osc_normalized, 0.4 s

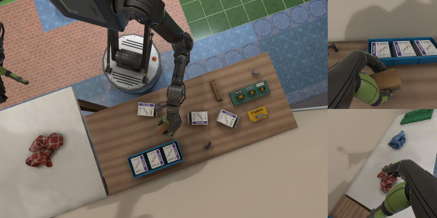R 471 -138 326, 52 69 -50, 74 -66 -14, 96, tips 15 -12 123, 21 106 124, 4 106 125, -13 107 122, -28 104 102. L 463 422 60, 44 -40 -80, -67 -74 1, 34, tips 16 -21 124, 24 -70 125, 7 -70 125, -10 -43 56, -22 -42 51. Base. Camera 430 421 974, -7 -2 -100, -27 96 0

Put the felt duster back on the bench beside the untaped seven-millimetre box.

[0.000, 0.000, 0.000, 0.000, 0.000, 0.000, -1.00, 0.000, 0.000, 0.000, 0.000, 0.000, 0.000, 0.000, 0.000, 0.000, 0.000, 0.000, 0.000, 0.000, 0.000, 0.000, 0.000, -0.005, -0.197, 0.000, 0.000, 0.000, 0.59, 0.000, 0.000, 0.000, 0.000, 0.000, 0.000, 0.000, 0.000, 0.000, 0.000, 0.000, 0.000, 0.000, 0.000, 0.000, 0.000, 0.000, 0.000]
